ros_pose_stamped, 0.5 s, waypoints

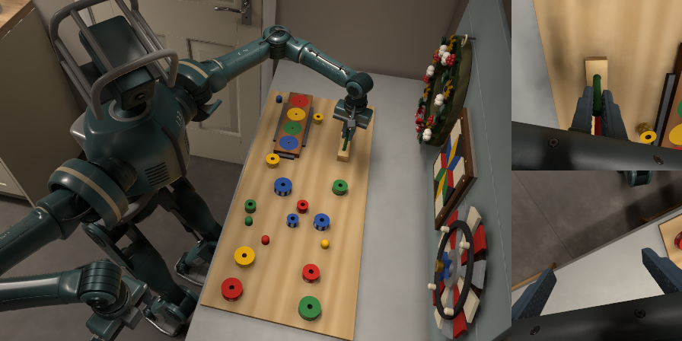R 291 -389 240, 0 0 -100, 0 100 0, 110. L 470 463 113, 0 1 -100, -100 0 0, 11. Base. Camera 660 -532 1121, -30 56 -78, 88 48 0
right_pose: {position: {x: 0.2913, y: -0.3893, z: 0.2397}, orientation: {x: 0.000, y: -1.000, z: 0.000, w: 0.000}}
right_gripper: {position: 0.1100}
left_pose: {position: {x: 0.4701, y: 0.4632, z: 0.1134}, orientation: {x: -0.707, y: 0.707, z: 0.001, w: 0.003}}
left_gripper: {position: 0.0109}
base: {forward: 0.0000, left: 0.0000, turn_left: 0.000}

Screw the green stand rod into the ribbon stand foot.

right_pose: {position: {x: 0.2908, y: -0.3887, z: 0.2402}, orientation: {x: 0.000, y: -1.000, z: 0.000, w: 0.000}}
left_pose: {position: {x: 0.3986, y: 0.4683, z: 0.1541}, orientation: {x: -0.811, y: 0.585, z: 0.002, w: 0.001}}
left_gripper: {position: 0.0000}
